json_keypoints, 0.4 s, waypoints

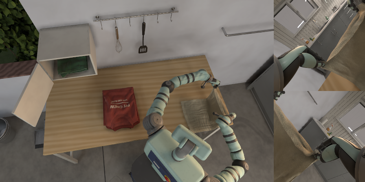R 578 -51 1010, 28 -6 -96, 94 -20 29, 0, tips 13 35 103, 19 45 105, 7 44 104. L 694 185 1011, 21 -20 -96, -68 67 -29, 0, tips 14 -37 105, 19 -45 106, 3 -40 105. Base. Camera -251 11 2335, 29 36 -89, 78 -63 0
{"right": {"points": [544.4, -43.8, 1124.8, 569.1, -48.9, 1007.1, 587.9, -52.8, 1012.9], "thumb": [12.8, 34.9, 103.3], "index": [19.1, 44.7, 105.0], "middle": [6.9, 44.2, 104.5]}, "left": {"points": [669.7, 209.5, 1125.4, 687.7, 191.8, 1007.7, 701.2, 178.3, 1013.5], "thumb": [13.7, -36.9, 105.0], "index": [18.8, -44.6, 106.2], "middle": [2.8, -40.3, 105.1]}, "base": [0.0, 0.0, 0.000]}

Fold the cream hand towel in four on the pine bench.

{"right": {"points": [541.2, -46.5, 1110.6, 566.6, -52.0, 993.0, 585.3, -55.9, 999.0], "thumb": [17.8, 66.2, 84.3], "index": [15.4, 22.3, 92.1], "middle": [3.9, 34.9, 99.0]}, "left": {"points": [668.5, 205.7, 1111.2, 686.7, 187.4, 993.6, 700.2, 173.9, 999.5], "thumb": [14.8, -56.5, 96.8], "index": [16.0, -27.6, 99.3], "middle": [3.7, -33.7, 101.5]}, "base": [-0.4, 0.3, 0.000]}
